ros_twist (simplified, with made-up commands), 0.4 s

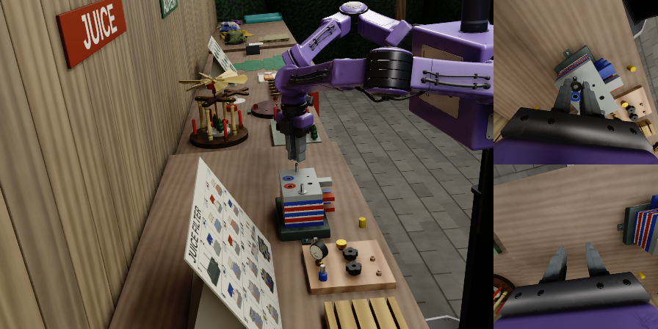R 425 -298 1032, 1 0 -100, 13 99 0, 38. L 482 -95 1020, -1 0 -100, -61 79 1, 21. Base. Camera 754 1128 1548, -10 -91 -40, -99 14 -8

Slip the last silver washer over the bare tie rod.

right_twist: {linear: {x: 0.000, y: 0.000, z: 0.000}, angular: {x: 0.00, y: 0.00, z: 0.00}}
right_gripper: {position: 0.038}
left_twist: {linear: {x: -0.001, y: -0.001, z: -0.005}, angular: {x: 0.00, y: 0.00, z: 0.00}}
left_gripper: {position: 0.000}
cmd_vel: {linear: {x: 0.000, y: 0.000}, angular: {z: 0.000}}
